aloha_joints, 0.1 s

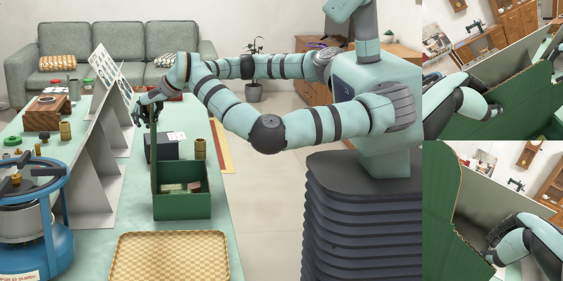R joints 78 54 -57 84 72 -58 78, 693 -154 966, 18 37 -91, 98 -7 17, 14, tips 13 26 104, 17 53 105, 3 53 105. L joints 86 31 -41 76 80 -91 87, 659 9 1037, 1 -37 -93, -100 0 -1, 0, tips 13 -34 104, 19 -43 105, 3 -44 105. Torso joints 198. Base. Camera 591 1327 1468, -7 -93 -35, -100 7 0
[1.502, 0.548, -0.723, 1.331, 1.394, -1.589, 1.524, 0.00, 0.013, -0.034, 0.104, 0.019, -0.043, 0.105, 0.003, -0.044, 0.105, 1.364, 0.949, -0.994, 1.465, 1.252, -1.007, 1.367, 0.17, 0.013, 0.026, 0.104, 0.017, 0.053, 0.105, 0.003, 0.053, 0.105, 0.198, 0.000, 0.000, 0.000]

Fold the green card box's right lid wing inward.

[1.491, 0.546, -0.726, 1.329, 1.385, -1.578, 1.518, 0.01, 0.017, -0.065, 0.086, 0.016, -0.026, 0.095, 0.005, -0.032, 0.098, 1.365, 0.944, -0.995, 1.457, 1.253, -1.004, 1.362, 0.18, 0.013, 0.026, 0.105, 0.018, 0.052, 0.105, 0.003, 0.053, 0.105, 0.198, 0.000, 0.000, 0.000]
